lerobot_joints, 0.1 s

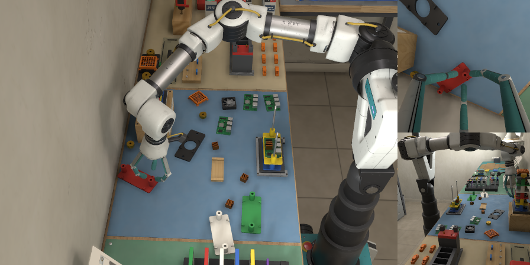R joints 99 14 -112 68 -87 73 152, 646 -12 63, 15 -10 -98, 14 99 -7, 31, tips 0 -22 199, 19 11 199, -19 11 199. Torso joints 377. Base. Camera 435 868 1283, 5 -65 -76, -100 -4 -2
{"j1.pos": 98.8, "j2.pos": 14.2, "j3.pos": -111.7, "j4.pos": 68.3, "j5.pos": -86.6, "j6.pos": 73.3, "j7.pos": 151.6, "grip.pos": 18, "thumb_x.pos": 0.0, "thumb_y.pos": -22.0, "thumb_z.pos": 199.3, "index_x.pos": 18.9, "index_y.pos": 10.8, "index_z.pos": 199.5, "middle_x.pos": -18.5, "middle_y.pos": 11.0, "middle_z.pos": 199.3, "t1.pos": 377.2, "forward.pos": 0.0, "left.pos": 0.0, "turn_left.pos": 0.0}

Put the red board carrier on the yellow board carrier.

{"j1.pos": 98.0, "j2.pos": 13.4, "j3.pos": -111.9, "j4.pos": 66.8, "j5.pos": -87.1, "j6.pos": 72.6, "j7.pos": 151.8, "grip.pos": 18, "thumb_x.pos": 0.0, "thumb_y.pos": -21.4, "thumb_z.pos": 199.8, "index_x.pos": 19.1, "index_y.pos": 11.0, "index_z.pos": 199.6, "middle_x.pos": -18.7, "middle_y.pos": 11.3, "middle_z.pos": 199.3, "t1.pos": 377.3, "forward.pos": 0.0, "left.pos": 0.1, "turn_left.pos": 0.0}
